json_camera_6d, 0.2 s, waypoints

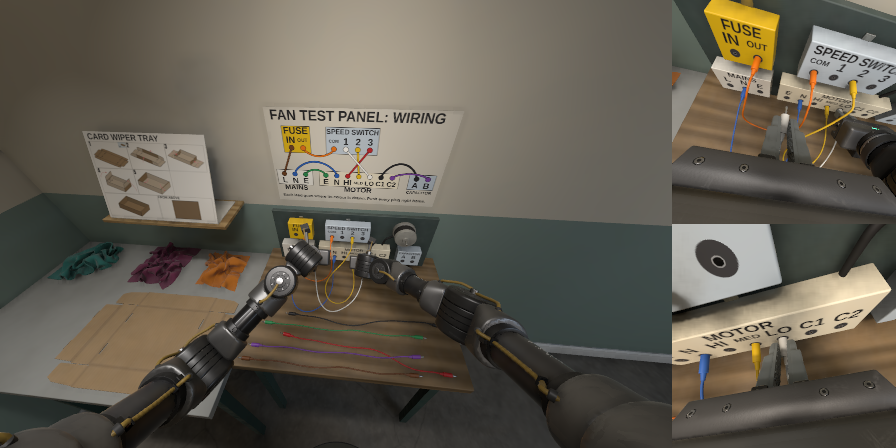R 112 153 929, 6 9 99, 100 6 -7, 11. L -68 108 783, 7 9 99, 100 6 -7, 10. Base. Head 0 40. Camera 1642, 0 -77 -64
{"right": {"position": [0.112, 0.153, 0.929], "rotation": [0.069, -0.994, 0.081, 0.996, 0.064, -0.067], "gripper": 0.011}, "left": {"position": [-0.068, 0.108, 0.783], "rotation": [0.067, -0.994, 0.090, 0.995, 0.060, -0.075], "gripper": 0.010}, "base": [0.000, 0.000, 0.000], "head": [0.000, 0.699]}

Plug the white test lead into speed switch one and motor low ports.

{"right": {"position": [0.112, 0.154, 0.927], "rotation": [0.068, -0.994, 0.084, 0.996, 0.063, -0.069], "gripper": 0.022}, "left": {"position": [-0.068, 0.108, 0.782], "rotation": [0.067, -0.994, 0.089, 0.995, 0.060, -0.075], "gripper": 0.000}, "base": [0.000, 0.000, 0.000], "head": [0.001, 0.699]}
